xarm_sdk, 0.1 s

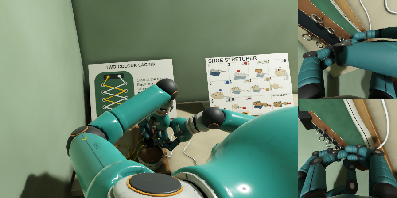R 519 -52 87, 68 49 -55, -50 -24 -83, 0, tips 0 -7 129, 12 3 130, -12 6 131. L 518 -25 94, 32 9 -94, -88 -33 -33, 13, tips 0 16 129, 12 -15 130, -12 -14 131. Base. Camera -125 320 613, 79 -42 -44, -49 -87 -5
right.set_servo_cartesian([519.1, -51.6, 87.3, -123.5, 4.6, -57.3])
right.set_gripper_position(0)
right.move_thumb(0.0, -6.8, 129.0)
right.move_index(11.5, 3.3, 129.9)
right.move_middle(-11.5, 6.2, 131.0)
left.set_servo_cartesian([518.0, -25.1, 93.7, -160.9, -1.7, -69.8])
left.set_gripper_position(86)
left.move_thumb(0.0, 15.5, 129.3)
left.move_index(11.5, -14.6, 130.5)
left.move_middle(-11.5, -14.0, 130.7)
base.move(0.0, 0.0, 0.0)

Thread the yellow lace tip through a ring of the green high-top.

right.set_servo_cartesian([516.5, -58.2, 85.3, -123.6, 4.6, -57.4])
right.move_thumb(0.0, -4.6, 127.7)
right.move_index(11.5, 2.5, 129.6)
right.move_middle(-11.5, 2.5, 129.2)
left.set_servo_cartesian([517.0, -18.9, 101.7, -161.2, -2.0, -69.3])
left.set_gripper_position(88)
left.move_thumb(0.0, 16.3, 130.1)
left.move_index(11.5, -14.9, 130.6)
left.move_middle(-11.5, -13.9, 130.7)
base.move(-0.1, 0.3, 0.0)
